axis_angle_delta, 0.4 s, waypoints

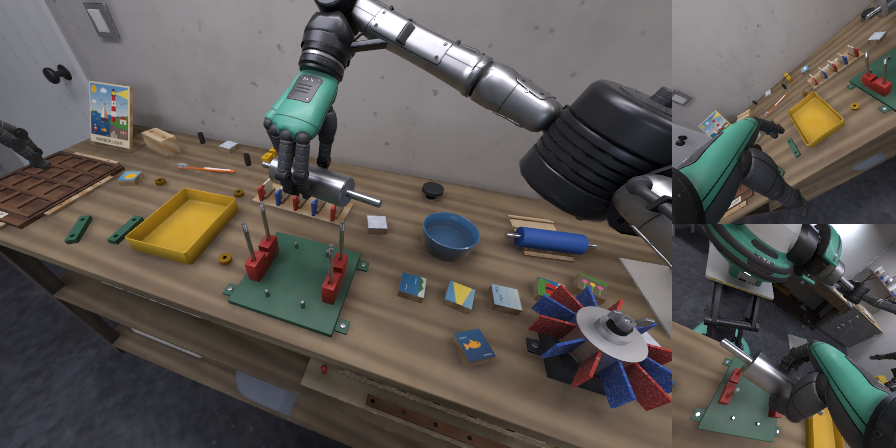R 483 -20 227, 0 0 -100, -81 59 0, 36, tips 17 22 125, 24 73 126, 6 73 126, -10 43 56, -22 42 51. L 501 405 240, -1 1 -100, -90 43 1, 96, tips 15 12 123, 23 -106 124, 6 -106 125, -10 -40 66, -21 -39 60. Base. Head -7 36. Camera 139 -11 451, 73 -10 -67, -12 -99 1

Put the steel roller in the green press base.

right position: -0.6 3.5 -4.5; rotation: -0.01 -0.03 1.00 10.3; gripper: 2.1; thumb: 0.5 4.3 -1.9; index: -0.2 -2.5 -0.8; middle: -0.1 -2.3 -1.0; ring: 0.0 0.0 0.0; little: 0.0 0.0 0.0
left position: -0.1 0.0 0.0; thumb: 0.0 0.0 0.0; index: -0.1 0.0 0.0; middle: 0.0 0.0 0.0; ring: 0.0 0.0 0.0; little: 0.0 0.0 0.1
base: 0.0 0.0 0.0
head: -0.1 0.0
